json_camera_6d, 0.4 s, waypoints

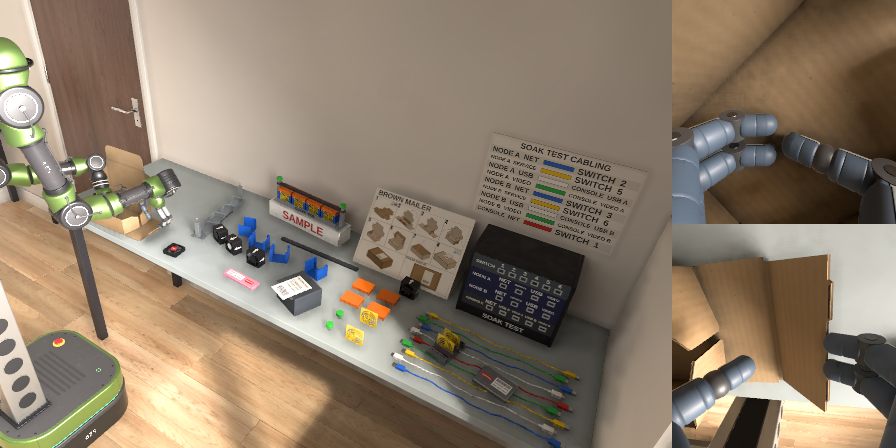R -720 -9 1938, -19 79 58, 87 41 -27, 50, tips 0 -30 129, 12 37 134, -12 37 134. L -923 -35 2060, 11 72 69, 27 64 -72, 3, tips 0 7 124, 12 -14 130, -12 -12 126. Base. Camera 1143, 7 -84 -54
{"right": {"position": [-0.720, -0.009, 1.938], "rotation": [0.457, -0.453, 0.766, 0.869, 0.413, -0.274], "gripper": 0.050, "thumb": [0.000, -0.030, 0.129], "index": [0.012, 0.037, 0.134], "middle": [-0.012, 0.037, 0.134]}, "left": {"position": [-0.923, -0.035, 2.060], "rotation": [0.956, -0.265, 0.128, 0.274, 0.643, -0.715], "gripper": 0.003, "thumb": [0.000, 0.007, 0.124], "index": [0.012, -0.014, 0.130], "middle": [-0.012, -0.012, 0.126]}, "base": [0.000, 0.000, 0.000]}

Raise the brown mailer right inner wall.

{"right": {"position": [-0.697, 0.010, 1.937], "rotation": [0.448, -0.456, 0.769, 0.856, 0.467, -0.222], "gripper": 0.041, "thumb": [0.000, -0.026, 0.128], "index": [0.012, 0.032, 0.134], "middle": [-0.012, 0.031, 0.133]}, "left": {"position": [-0.926, -0.026, 2.064], "rotation": [0.955, -0.266, 0.130, 0.276, 0.639, -0.718], "gripper": 0.011, "thumb": [0.000, 0.014, 0.129], "index": [0.012, -0.013, 0.130], "middle": [-0.012, -0.013, 0.130]}, "base": [0.000, 0.000, 0.000]}
